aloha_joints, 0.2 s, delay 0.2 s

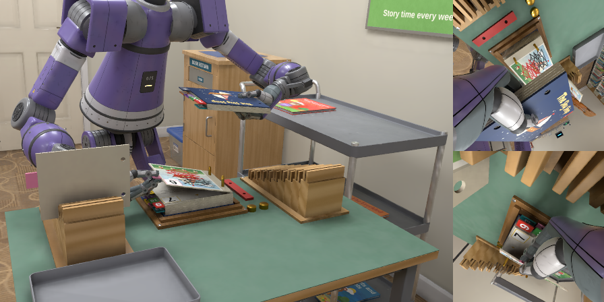R joints 2 27 14 104 96 -75 94, 357 -187 101, 35 91 23, 8 21 -97, 1, tips 15 37 125, 21 53 126, 4 54 125, -13 52 123. L joints 39 54 -23 112 122 -74 107, 365 93 269, -18 -94 28, 6 28 96, 12, tips 16 -35 124, 21 -62 125, 4 -62 124, -12 -60 122. Torso joints 457. Base. Camera 1276 -798 538, -70 65 -31, 67 74 4
[0.673, 0.945, -0.404, 1.961, 2.128, -1.293, 1.861, 0.13, 0.016, -0.035, 0.124, 0.021, -0.062, 0.125, 0.004, -0.062, 0.124, -0.012, -0.060, 0.122, 0.029, 0.474, 0.238, 1.819, 1.673, -1.307, 1.647, 0.01, 0.015, 0.037, 0.125, 0.021, 0.053, 0.126, 0.004, 0.054, 0.125, -0.013, 0.052, 0.123, 0.457, 0.000, 0.000, 0.000]

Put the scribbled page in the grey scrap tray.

[0.671, 0.944, -0.403, 1.962, 2.131, -1.291, 1.860, 0.00, 0.015, -0.062, 0.112, 0.020, -0.045, 0.119, 0.004, -0.055, 0.122, -0.012, -0.054, 0.120, 0.037, 0.464, 0.234, 1.765, 1.690, -1.314, 1.599, 0.00, 0.016, 0.062, 0.115, 0.019, 0.038, 0.121, 0.004, 0.048, 0.122, -0.012, 0.045, 0.120, 0.457, 0.000, 0.000, 0.000]
